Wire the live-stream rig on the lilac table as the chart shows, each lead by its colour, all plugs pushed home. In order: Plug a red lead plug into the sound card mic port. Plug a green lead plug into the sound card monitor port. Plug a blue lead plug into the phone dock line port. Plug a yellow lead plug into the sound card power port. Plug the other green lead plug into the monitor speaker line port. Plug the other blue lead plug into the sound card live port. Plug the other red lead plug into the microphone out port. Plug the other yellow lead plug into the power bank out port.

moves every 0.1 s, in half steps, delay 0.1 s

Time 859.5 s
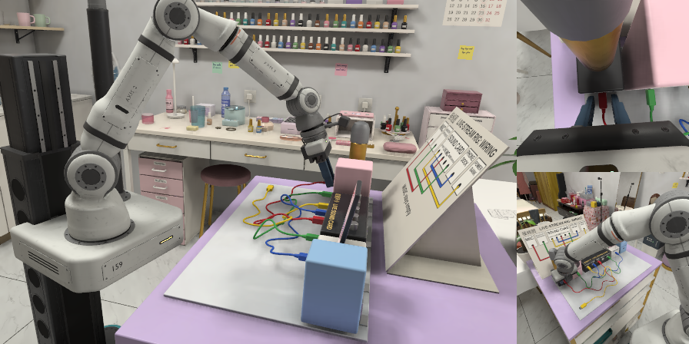C519 R553588498539591490473501404029e454488483

R453462509500488500500
R443462511500478500500
R448472512500460500500
R462486511500444500500
R471496507501436502500
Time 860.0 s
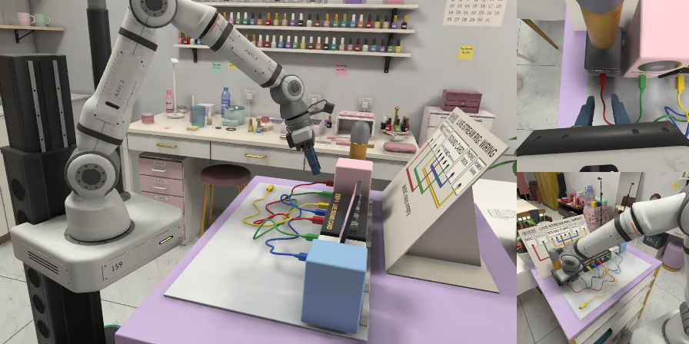C519 R540580501541591499496501400029e439480479

R469496508501432502500
R467498507500432500500
R464500507500432500500
R461502506498430501500
R464502507500430500500
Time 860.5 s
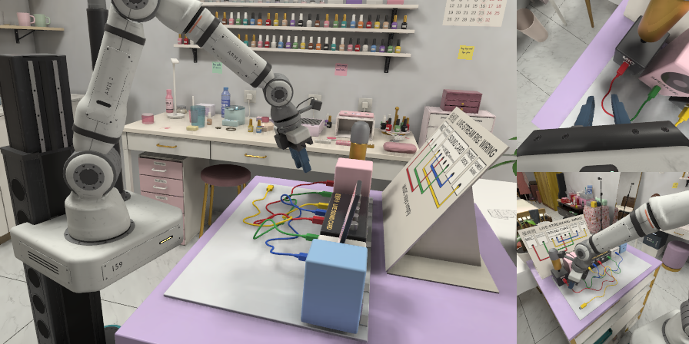C519 R532579503534591523554501416029e434478475

R464506507501432502500
R464508504501432502500
R450516504500436500500
R434528505500442500500
R436532504500454500500
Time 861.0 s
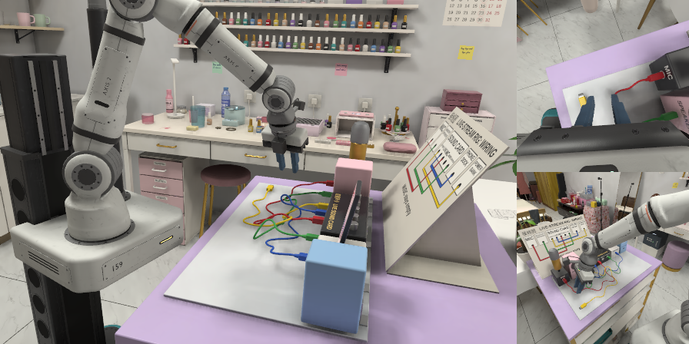C519 R520582504515591538592500462029e434478473

R451532501500466500500
R469522501500480500500
hold
R497500499498498501500
hold
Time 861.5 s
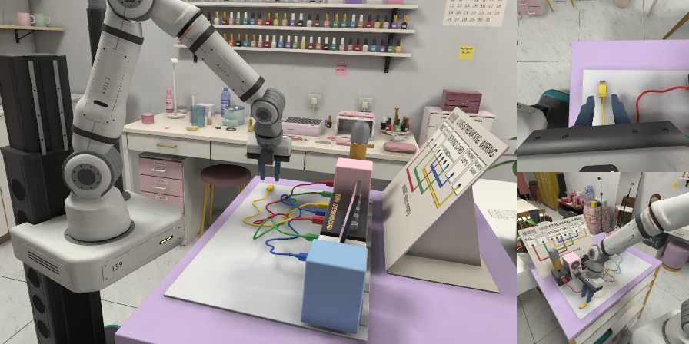C519 R511588504507591540598500483029e434478473

hold
R502512506500502500500
R503526512502506499500
R505534516502508499500
R503532515500506500500
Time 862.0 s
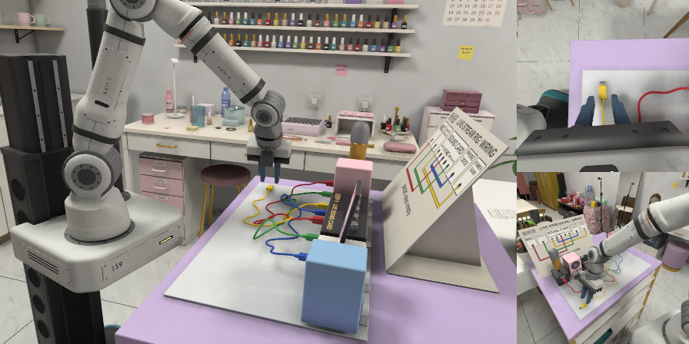C519 R511591506508591540598500480029e437479474

R501526513500506500500
R504520509
R500510504
hold
hold
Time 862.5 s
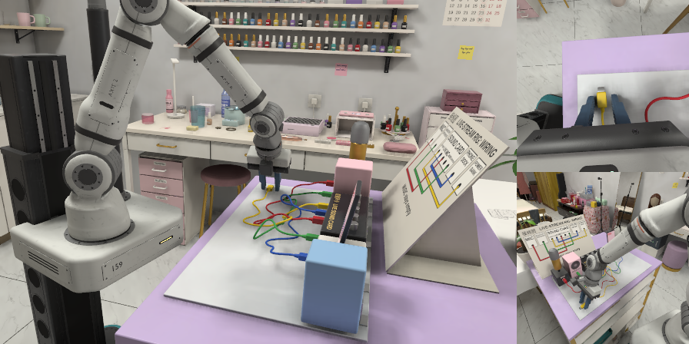C519 R512597508509591540597500477029e440480475

hold
R500500500500502500471
hold
hold
hold
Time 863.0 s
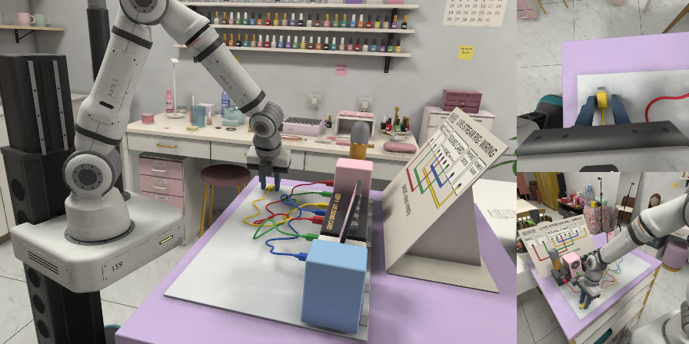C519 R512597508510591540597500476026e440480475

hold
hold
R502496499
R501478494500504500500
R500456486500510500500
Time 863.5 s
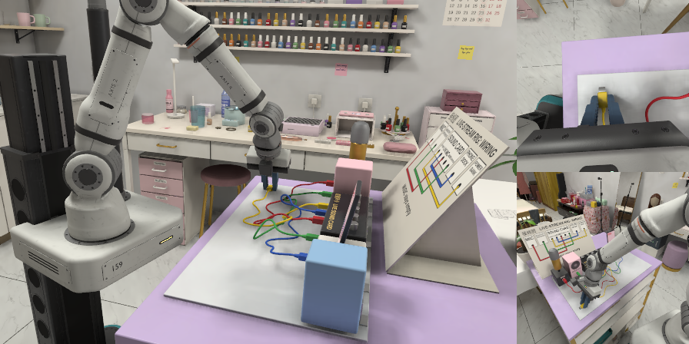C519 R512596508510591540597500476016e440480475

R496434464499518498500
R495424444500524500500
R492434424500536500500
R489454409498548501500
R483472392498554501500
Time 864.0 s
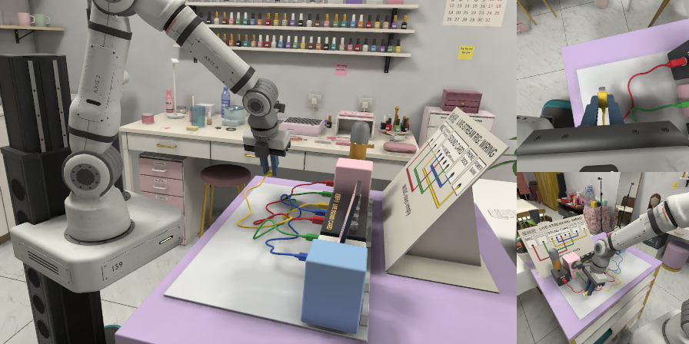C519 R511581497518591537591500458016e425476471

R480484377500556500500
R478490371500556500500
R477492369498554501500
R477494369498554501500
R477496369498554501500
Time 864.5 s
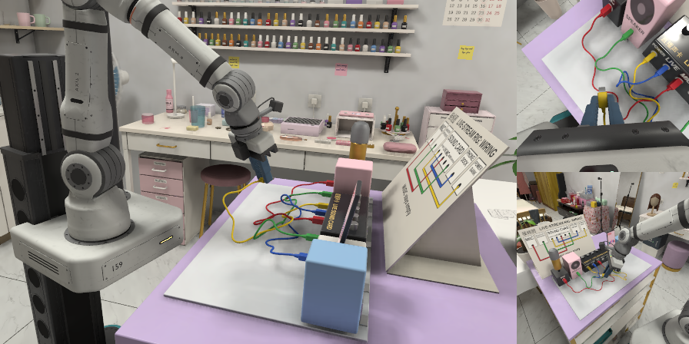C519 R506576466533591525559501420016e411474468

R482498369498556501500
R488502367498554501500
R497508366498546501500
R502516367498536501500
R510520368498532501500
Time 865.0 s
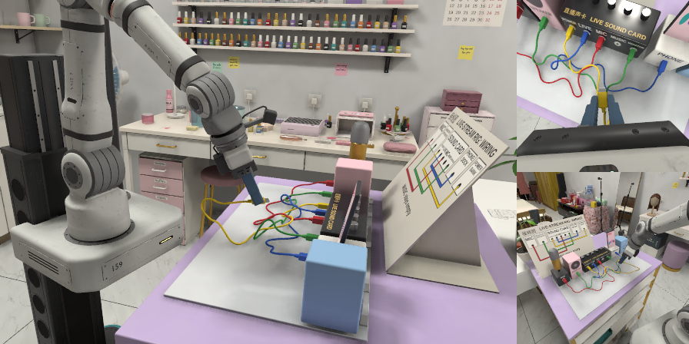C519 R503575431541591508516501401016e411474466

R515524369498532501500
R518528369498536501500
R521530374498538501500
R531532389497532499500
R537534410497522499500
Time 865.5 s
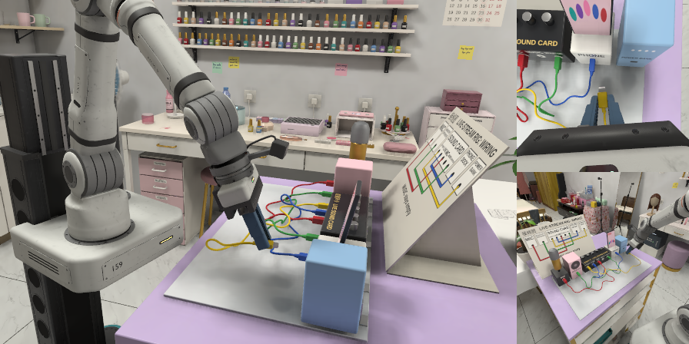C519 R507581397540591495485501401016e426478451

R536532438498514501500
R530526466500508500500
R520516487
hold
hold
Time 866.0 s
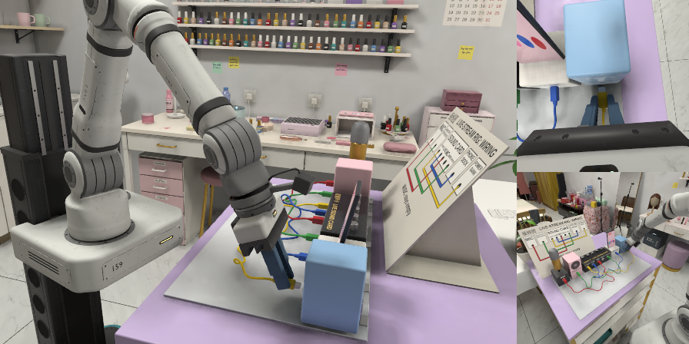C519 R515588383539591490473501404016e436483440

hold
R502500499
R504498500
R507498500
R509498499
R508498497
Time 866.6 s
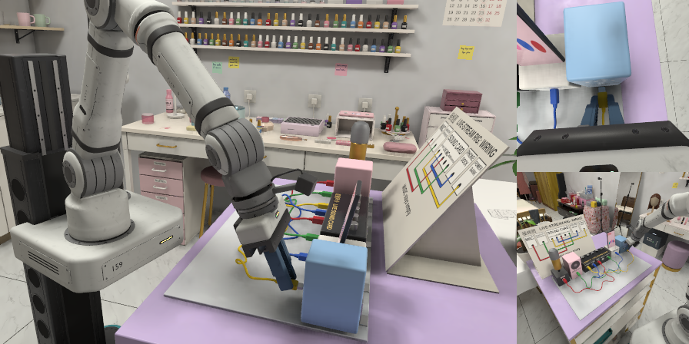C519 R516588383540591490473501404016e437484440

R507500496
R507500496
R510500493
R511500495
R512500497
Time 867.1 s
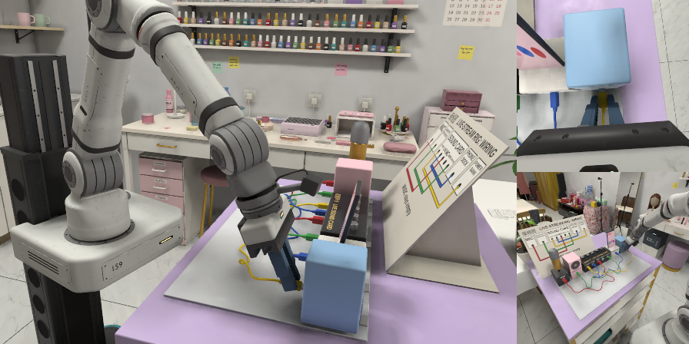C519 R518587382539592490473501404016e438484439

R515500497
R517500496
R518500495
R517500496
R512500497
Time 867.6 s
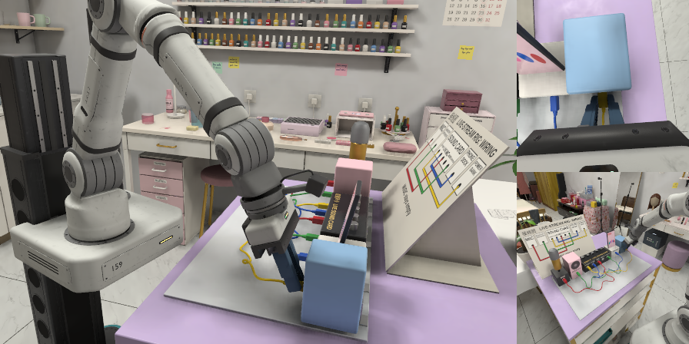C519 R519587381538592490473501404016e439485439

R508500497
R504500500498500497500
R503500501
hold
hold
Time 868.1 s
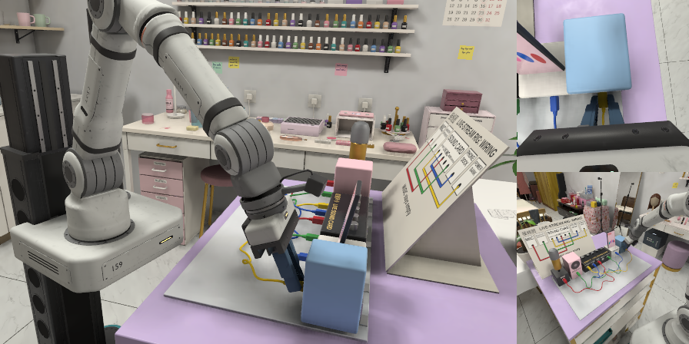C519 R519587381539591490473501404016e439485439

R503500501500500500522
hold
hold
hold
hold
hold
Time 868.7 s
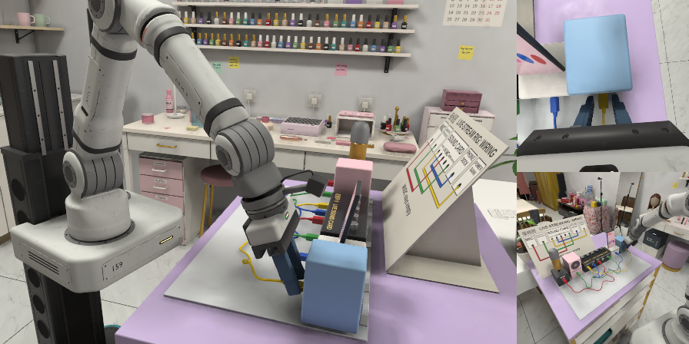C519 R520588381539591490473501404035e439485439

R494492502
R482478505
R468462516
R455448534
R451438553499498498500
